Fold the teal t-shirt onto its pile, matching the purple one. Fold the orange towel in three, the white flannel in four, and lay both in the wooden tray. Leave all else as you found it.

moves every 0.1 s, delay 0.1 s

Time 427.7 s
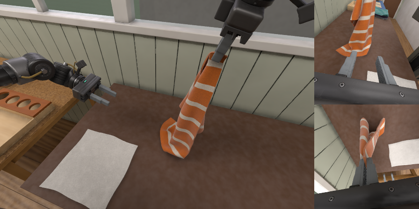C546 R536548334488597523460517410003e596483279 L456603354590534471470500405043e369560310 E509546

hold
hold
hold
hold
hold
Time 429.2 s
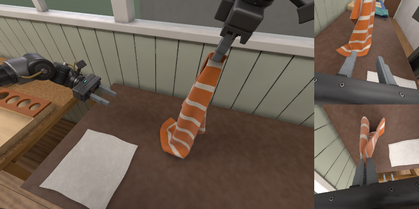C546 R536548334488597523460517410003e596483279 L456603354590534471470500405043e369560310 E509546

hold
R500499499500496499500 L504497501
R500499498500492499500 L509494502500500499503
R499498498500489499500 L514490504499501498500
R500498497500486498500 L517488505499501498500
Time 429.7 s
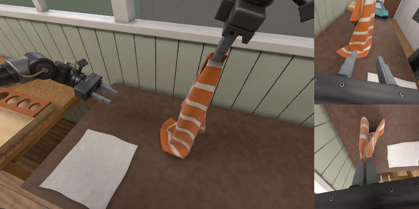C546 R536548333487597522467517407003e596483279 L459601355590533471469500405044e370560311 E509546

R500498497501484498500 L519487506499501498500
R499498497501484498500 L519487505499500497500
R498498497501485498500 L519488505499500497500
R498498496500484498500 L519487505
R499498496500484498500 L518487506500501498500
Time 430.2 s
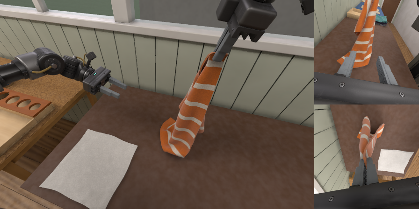C546 R536547332485597519497519402003e596482278 L469594358591529469468499405046e376561316 E509546

R500498497500484498500e498496495 L519487506499501497503
R500498497501484498500 L519487505499500497500
R499498497501484498500 L519487505499500497500
R499498496501485498500 L518487505
R499498496500485498500 L519487505499501498500
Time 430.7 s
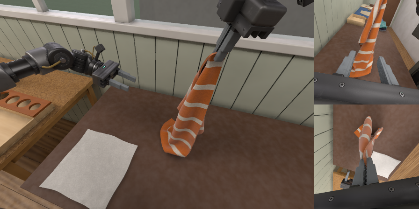C546 R535546330484597516525519405003e596481276 L478588361592524468467500406049e381562321 E509546

R500499497500486498500 L517488505499501497500
R500499498500487498500 L515490504
R499498498501490499500 L511493503
R499498498501494499500 L507494502500500499500
R500499499500497499500 L503497501
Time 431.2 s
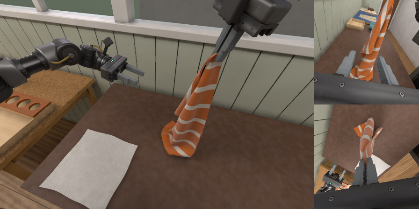C546 R535545329484598513543519412003e595480276 L485583363592521467466500406049e386562324 E509546

hold
R500500500 L501500500
hold
hold
hold
hold
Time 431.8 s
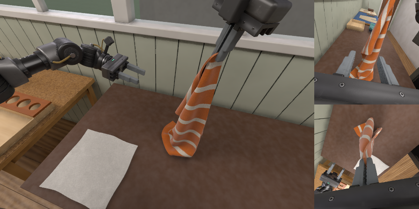C546 R535545329484598512544518412003e594480276 L486583363592521467466500406049e386562324 E509546

hold
hold
hold
R503500501502499497500
R507500504504499494500
R511499506505499490500
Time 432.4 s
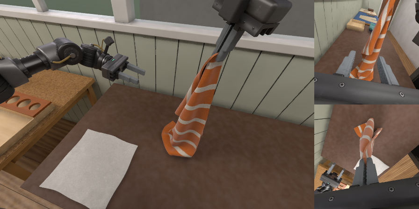C546 R536545330486598514545519413003e593479275 L485583363592521467466500406049e386562324 E509546

R514499507506499488500
R515499508507499486500
R516500508508499486500
R516499508508499486500
R516499508507499486500e479492491
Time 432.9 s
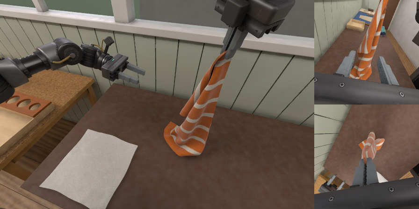C546 R543545334507596526551518416003e584475271 L486583363592521467466500406049e387562324 E509546

R516498508507499486500
R516498508508499486500
R515498508508499486500
R515498509507499486500
R515498509507499486500 L500500500
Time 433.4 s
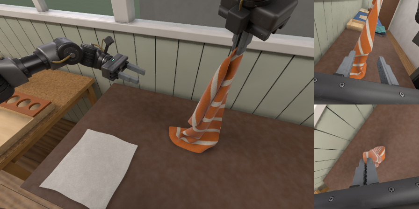C546 R550544338527589537556517419003e576472269 L486582363592521467466500406049e387562324 E509546

R515498508507499486500
R515497508508499486500
R515497507508499486500
R515497507507499486500
R515498508507499486500
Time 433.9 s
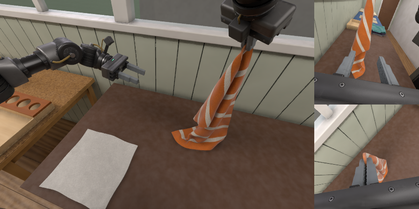C546 R559543342548572549561512422003e566471268 L485582363592521467466500406049e387562324 E509546

R514498508507499486500
R515497508507499486500e480502502
R514496508508499486500
R514496507508499486500
R513497507507499486500
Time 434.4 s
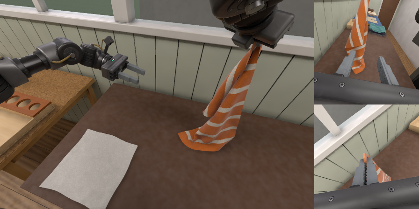C546 R566542347563552558565507424003e557473270 L485582363592521467466500406049e387562324 E509546

R514497507507499486500
R513497507507499487500
R511496506506499489500
R507497504504499492500
R506498502503499494500
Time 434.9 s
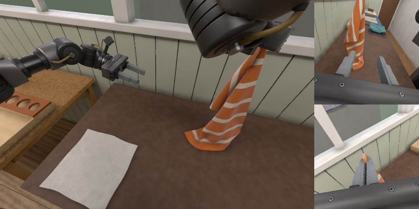C546 R572540350570530564567501426003e550476275 L485583363592521467466500406049e387562324 E509546

R503499501
R501500500501500498500
hold
hold
R500499500
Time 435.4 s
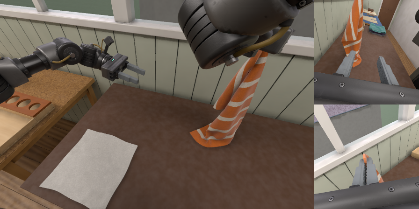C546 R573540351571526565567500426003e548477275 L485582363592521467466500406049e386562324 E509546

hold
hold
hold
hold
hold
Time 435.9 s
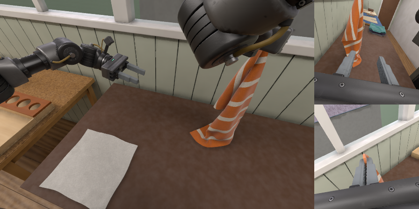C546 R573540351571526565567500426003e548477275 L485582363592521467466500406049e386562324 E509546

hold
hold
hold
hold
hold
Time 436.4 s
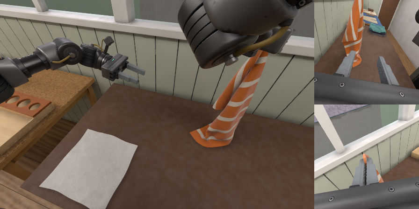C546 R573540351571526565567500426003e548477275 L485582363592521467466500406049e386562324 E509546

hold
hold
hold
hold
hold
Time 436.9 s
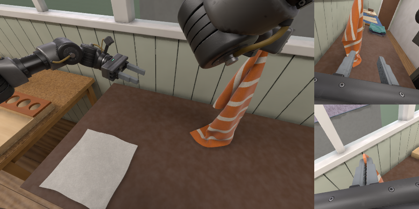C546 R573540351571526565567500426003e548477275 L485582363592521467466500406049e386562324 E509546

hold
hold
hold
hold
hold
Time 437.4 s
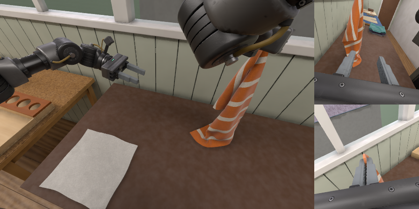C546 R573540351571526565567500426003e548477275 L485582363592521467466500406049e386562324 E509546

hold
hold
hold
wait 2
L503503499503500502500
L506506498506501504500
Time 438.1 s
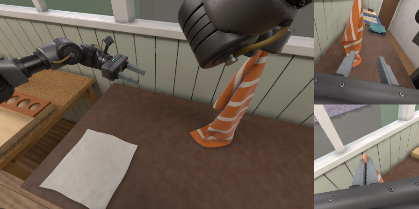C546 R573540351571526565567500426003e548477275 L486583363592522467466501406049e387561324 E509546

L510510498509502507500
L513513498511503509500
L515515497512503509500
L515517497512503509500
L515518497512503510500
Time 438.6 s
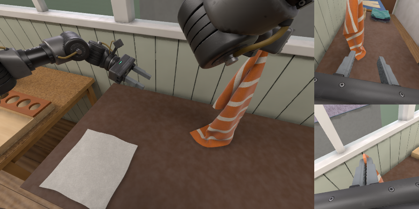C546 R573540351571526565567500426003e548477275 L492590362586541469461513409049e392554328 E509546

L516517497512503510500
L517518497512503510500
L518519497513503510500
L518520497513503510500
L518520497512503509497
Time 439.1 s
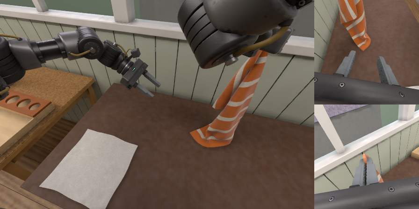C546 R573540351571526565567500426003e548477276 L501600361575561475452524415049e401548332 E509546

L519520497512503509500
L520520497513503509500
L520520497513503510500
L521521497512503510500
L521522496511503510500e531489506
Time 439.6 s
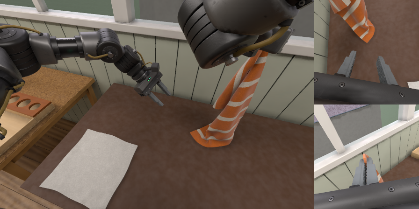C546 R573540351571526565567500426003e548477275 L510609360564576485444532424046e411544335 E509546

L521522496510503510500e535492506
L522522496509505511500e541493505
L523524495507507512500
L523525495505507513500
L524525494505507513497
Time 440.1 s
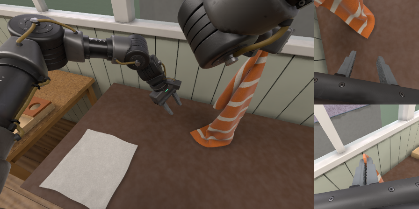C546 R573540351571526565567500426003e548477275 L522622357545589492430530435046e436541338 E509546

L526526494505507513500
L526527494505507513500
L527528493505507513500
L527529493505507512500
L526526494505507511500
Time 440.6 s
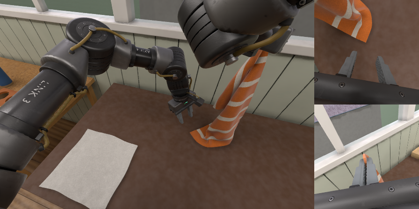C546 R573540351571526565567500426003e548477275 L536637354523597495417517447043e467544334 E509546

L523522495504506510500
L518517496503504508500
L512512497502503505500
L506506499
L501503499501501501500
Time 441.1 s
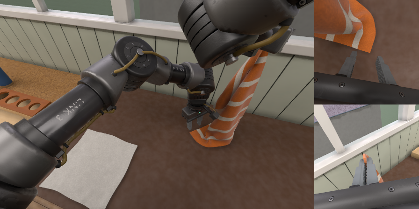C546 R573540351571526565567500426003e548477275 L544645353511599498412508454043e486549326 E509546

hold
hold
hold
hold
hold
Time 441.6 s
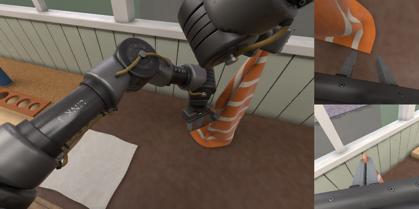C546 R573540351571526565567500426003e548477275 L544645353510599498411508454043e486549326 E509546

hold
hold
hold
hold
hold
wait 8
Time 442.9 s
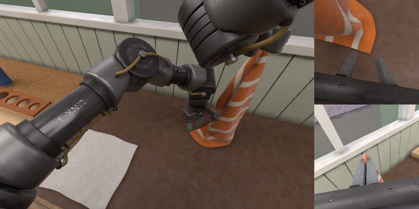C546 R573540351571526565567500426003e548477275 L544645353510599498411508454043e486549326 E509546

R499500501 L498500501500499500500 B500500499
R497500502500499500500 L497500501 B500500495
R495500502 L495500502500499500500 B500500490
R494500503500499500500 L494499502500499500500 B500500486
R493500504500498500500 L493499502500498500500 B500500483
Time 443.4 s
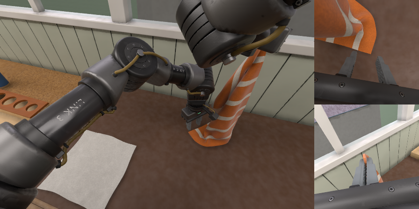C546 R572540352571526566568500427003e547478276 L542645354510599499412508453043e484549327 E509546

R490500505500497500500 L490500502500498500500 B500500481
R487499506500497500500 L487500504500497500500 B500500482
R485499507500497500500 L485500504500497500500 B500500483
R484500507500497500500 L485500504500497500500 B500500486
R485500507500497500500 L486500504500497500500 B500500490
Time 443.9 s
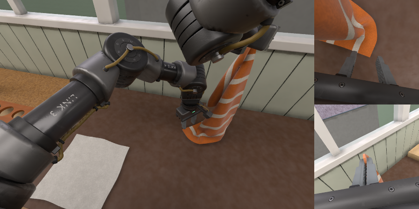C546 R565540355567526569572500430003e545479276 L536645355510599499415509449043e478548330 E509546

R487500506500497500500 L487499504
R489499505e492501499 L489499503500498500500
R491499504500498499500 L491500502500498500500
R494499502 L494500501
R497500501500499500500 L497500500500499500500
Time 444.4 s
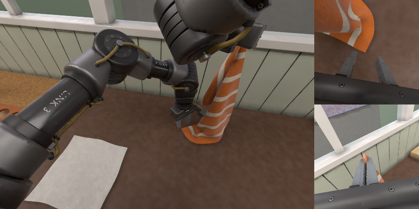C546 R560540358565526572574500433003e542479276 L531645357511599500416509446043e473547332 E509546

hold
hold
hold
hold
hold
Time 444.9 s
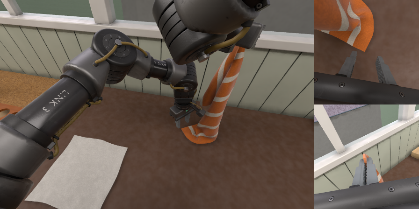C546 R560540358565526572574500433003e542479276 L530645357511599500417509445043e473547332 E509546

L502506500500500501500
L505512500500500503500
L507520500500500504500
L509524500500500505497
L509523499501501505500
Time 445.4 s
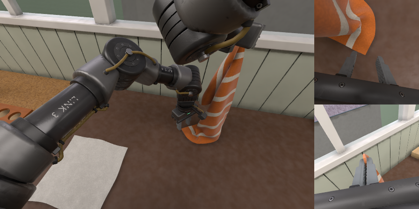C546 R560540358565526572574500433003e542479276 L533652357505600499416504445043e481553329 E509546

L508520499501501504500
L506516500501500503500
L504511500
L502506500500500501500
hold
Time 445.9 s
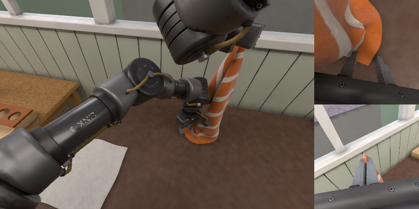C546 R560540358565526572574500433003e542479277 L536659357501600500416500446040e489560325 E509546

hold
hold
hold
L500502500500500500493
hold
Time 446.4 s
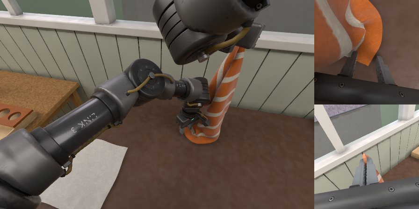C546 R560540358565526572574500433003e542479277 L536659357501600500416501446040e489561324 E509546

hold
hold
L499502499500500501490
hold
hold
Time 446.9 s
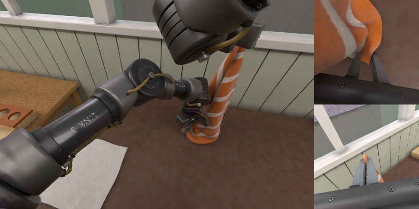C546 R560540358565526572574500433003e542479277 L536659357501600500416501446023e489560324 E509546

hold
L499502499499500500492
hold
hold
L499502499500500501493
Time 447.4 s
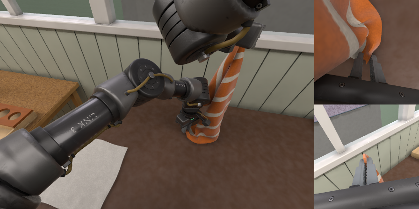C546 R560540358565526572574500433003e542479277 L536659357501600500416501446016e489560324 E509546

hold
hold
hold
hold
hold
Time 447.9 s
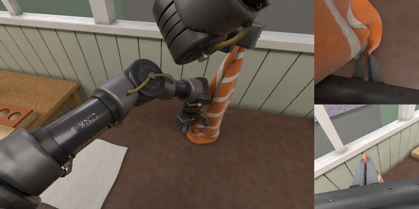C546 R560540358565526572574500433003e542479277 L536659357500600500416500446009e490560324 E509546

hold
hold
hold
hold
hold
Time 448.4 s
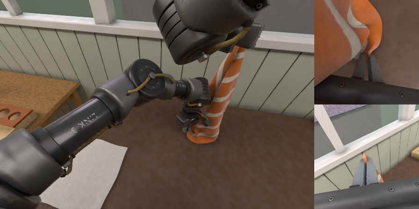C546 R560540358565526572574500433003e542479277 L536659357500600500416500446009e490560324 E509546

hold
hold
hold
hold
hold
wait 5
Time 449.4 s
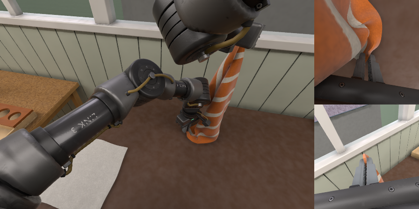C546 R560540358565526572574500433003e542479277 L536659357500600500416500446009e490560324 E509546

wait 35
R505499498500500503500 L495497499
R512498495500500507500 L489492499499500499500
R519497492499499512500 L484486499499499498495
R523497489499499514500 L481481499
R525496488499499515500 L480478499500499498500
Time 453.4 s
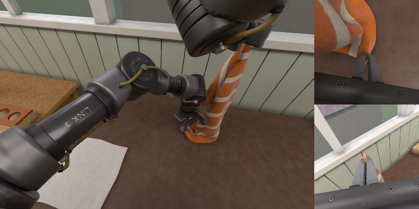C546 R565539355561534572574508433003e556474273 L531655356502600500417501445004e481554329 E509546

R524497488499500516500 L480478498499498498500
R522499489499500516500 L480479498499498498500
R520501490499500516500 L481481498499498498500
R520502489497501515500 L483481498499498498500
R520503489495502515500e552506490 L483482498499498498500
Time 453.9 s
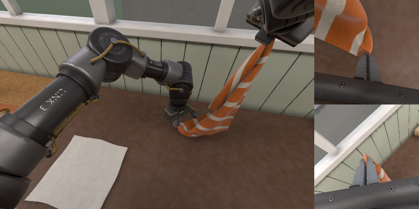C546 R577539350549551571569527433003e582471265 L521645355505600499418504443004e466544334 E509546

R520504488495503515500e550509491 L484482498499498497500
R519504489495503515500 L484484498499498497500
R517504489495503514500 L484484498499498498500
R517505489494503514500 L484484498499498498500
R516505489495504515500e538515491 L485485498499498497500
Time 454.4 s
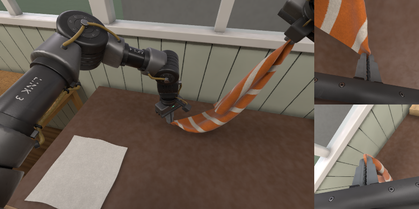C546 R587541344537568563558537427003e604476259 L513636354510600498420507440004e453537336 E509546

R516506489495504515500e540519493 L486485498499498497500
R516507489495504514500 L487485498498498498500
R516507490494503514500 L486484498498498498500
R515507489494503515500 L486483498499498497500
R513507489495503515500 L486483497499498497500
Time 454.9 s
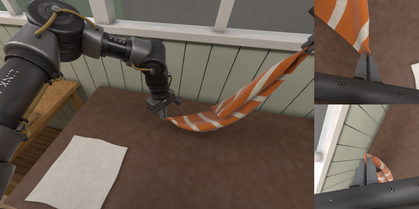C546 R595544339521582554543542420003e622485255 L506628353514599496423509437004e441532336 E509546

R512507489495504514500 L487483496499498498500
R513508489494504514500 L488482496499498498500
R512508489494503514500 L488481496499498498500
R512508489495503515500 L488480495499498497500
R511509489494505514500 L489478494499497497500
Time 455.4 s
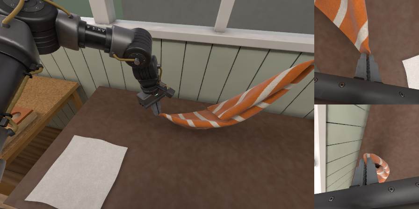C546 R601549333501589545527543414003e634494250 L499619351519598496426511434004e430527334 E509546

R510510488493506512500 L489477494499497497500
R509512487492507510500 L489475494498497497500
R509515487491508510500 L489474493498497497500
R508518486491509510500 L489472492498497497500
R508521485491509510500 L490470492498497497500
